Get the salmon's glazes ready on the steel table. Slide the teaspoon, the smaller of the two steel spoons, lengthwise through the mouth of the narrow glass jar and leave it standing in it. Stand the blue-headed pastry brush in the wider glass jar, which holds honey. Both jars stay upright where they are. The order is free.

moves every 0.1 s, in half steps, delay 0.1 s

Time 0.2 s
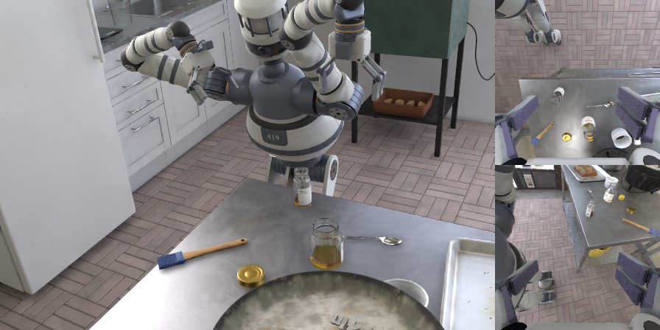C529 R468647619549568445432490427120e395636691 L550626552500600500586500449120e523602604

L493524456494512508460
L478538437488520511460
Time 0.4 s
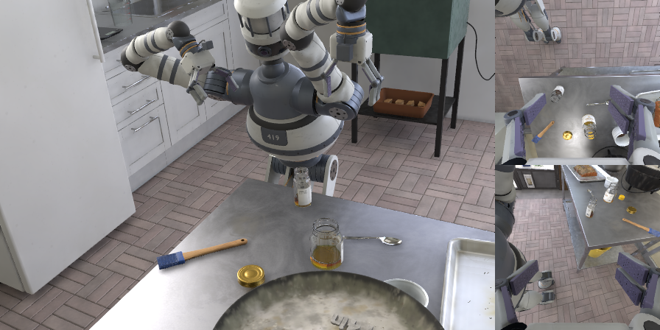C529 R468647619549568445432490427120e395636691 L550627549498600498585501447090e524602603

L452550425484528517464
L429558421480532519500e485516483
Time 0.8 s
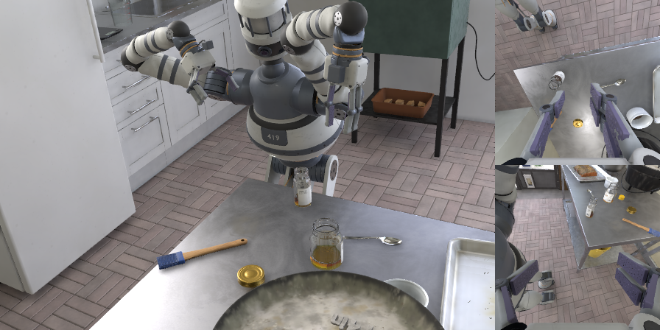C529 R468647619549568445432490427120e395636691 L539637535486598490573504432044e524604599

L392564432474532519500
L390562439473532517500
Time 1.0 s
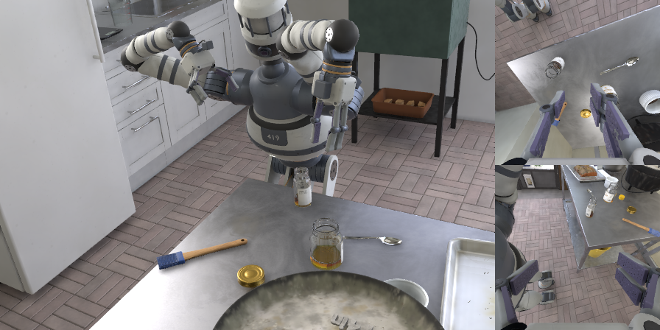C529 R468647619549568445432490427120e395636691 L529644528478596485565503424044e521606598

L384562442471530517500e461528500
L381562445471530516500
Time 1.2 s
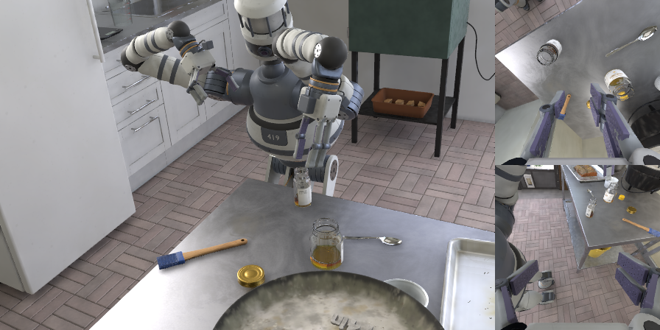C529 R468647619548568445432490427120e395636691 L518650522470593479556499417044e518609598

L380564450469528516500e470524503
L380566456468528514500e481516505
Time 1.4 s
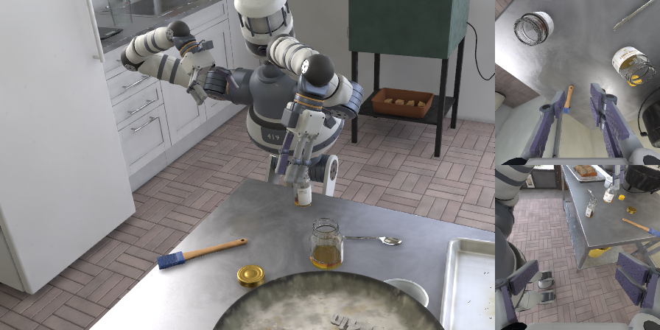C529 R468647619549568445432490427120e395636691 L507656517464590474547494412044e514612597

L385562463470526514500e486512503
L394554471472522511500e488510501
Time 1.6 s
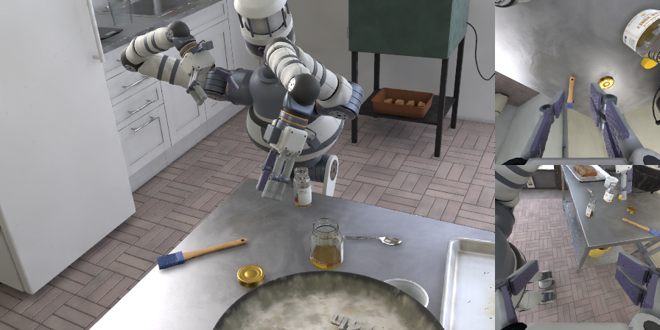C529 R468647619549568445432490427120e395636691 L492664511455584469537486408044e512614597

L408550480475518508500e490510500
L423544488479514507500e494506501
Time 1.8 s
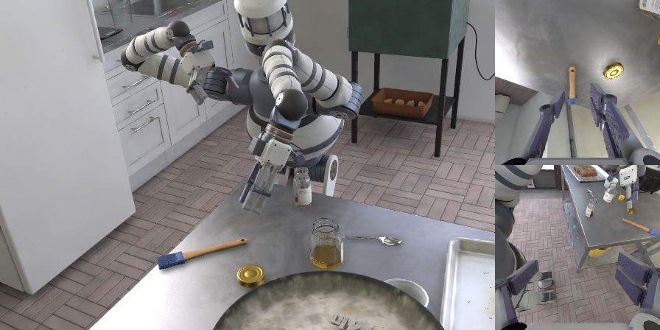C529 R468647619549568445432490427120e395636691 L485668510452581466533481408044e512615596

L443534496485510506500e498502500
L463522501e500498502
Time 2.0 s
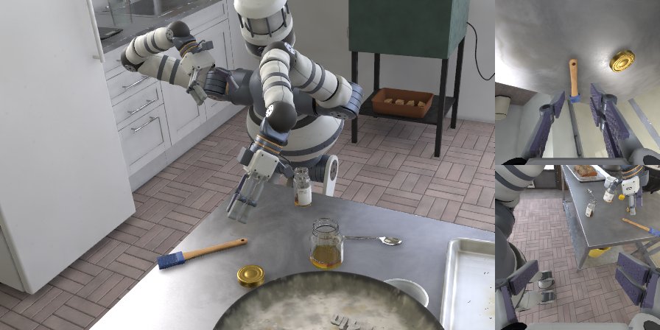C529 R468647619549568445432490427120e395636691 L478672509448577463529476408044e511616596

L480514503e500498502
hold
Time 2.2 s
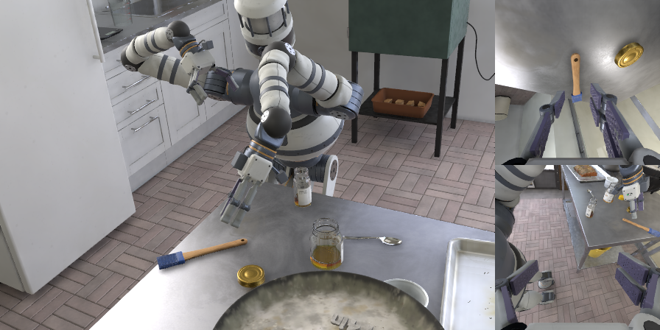C529 R468647619549568445432490427120e395636691 L475675509447576462528474408044e511616596

hold
L498500500
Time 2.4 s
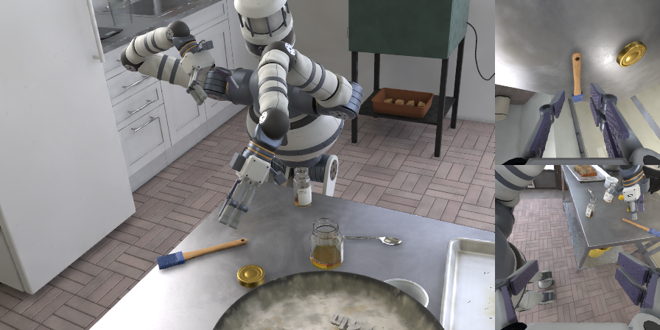C529 R468647619549568445432490427120e395636691 L474675509447576462529474408044e511616596

L493504496
L487512491e505504488
L484522485e509506479
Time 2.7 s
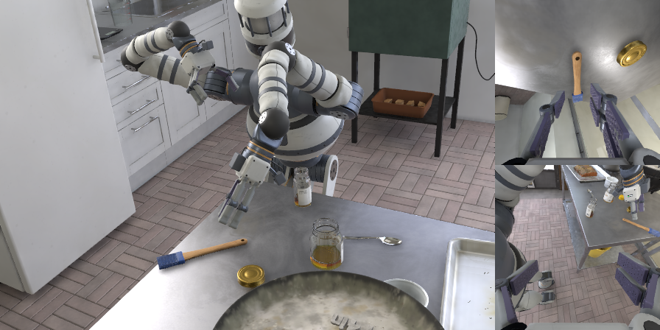C529 R468647619549568445432490427120e395636691 L473675509447576462528474408044e511616596

L482528484e512508474
L479534483e514510472
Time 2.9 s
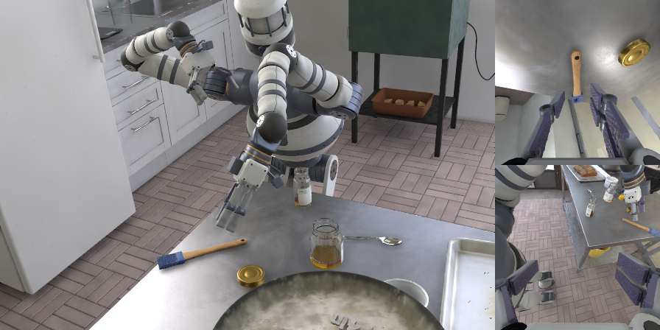C529 R468647619549568445432490427120e395636691 L471678507447576462528474408044e512617592

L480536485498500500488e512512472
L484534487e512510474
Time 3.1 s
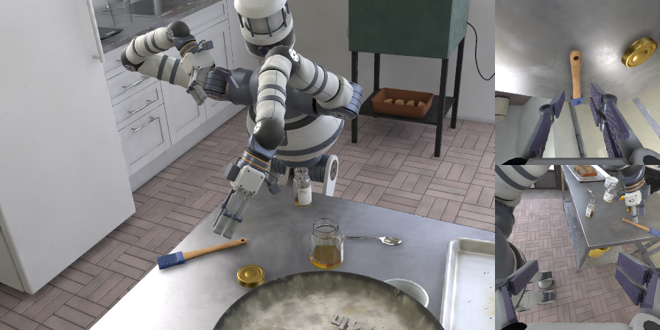C529 R468647619549568445432490427120e395636691 L470681506447576463528474408044e513618591

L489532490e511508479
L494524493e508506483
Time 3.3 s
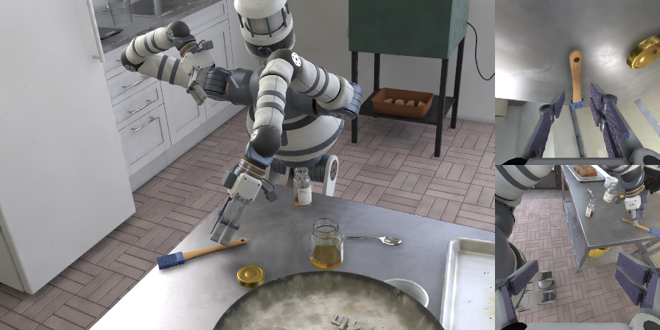C529 R468647619549568445432490427120e395636691 L468685504447576462528474408044e514619587

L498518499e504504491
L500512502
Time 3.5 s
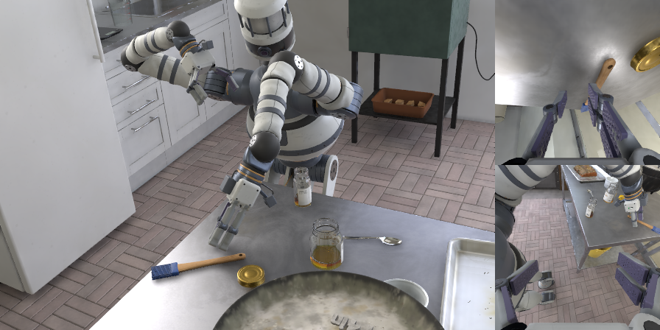C529 R468647619549568445432490427120e395636691 L467687503447576462528474408031e515620587

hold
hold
